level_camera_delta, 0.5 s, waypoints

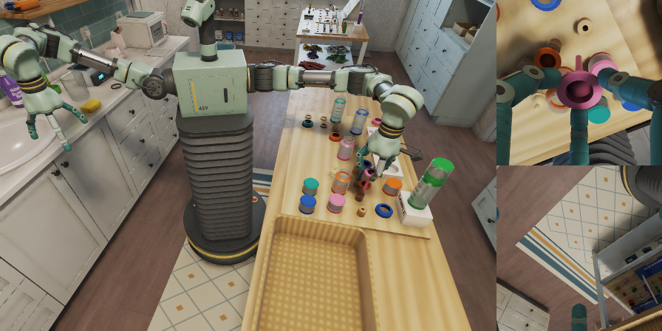R -580 478 663, 0 100 0, 99 0 12, 142, tips 0 -82 147, 71 41 147, -71 41 147. L 389 579 592, 0 100 -1, -25 -1 -97, 38, tips 0 27 147, 23 -13 146, -23 -13 146. Base. Camera 780, 0 68 73, 100 0 0

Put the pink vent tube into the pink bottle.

R500500500500500500500 L471477653501452501485t500496499i494503498m506503498 B500500500
